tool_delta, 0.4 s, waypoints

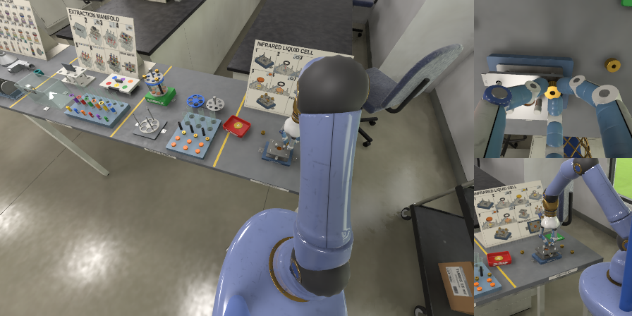R 219 638 469, -1 100 -1, 71 0 -71, 12, tips 0 -15 146, 13 6 146, -10 9 146. Base. Camera 702, 0 85 53, 100 0 0

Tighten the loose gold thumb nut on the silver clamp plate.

R500500500500500512489t500519490i478490485m519480483 B500500500
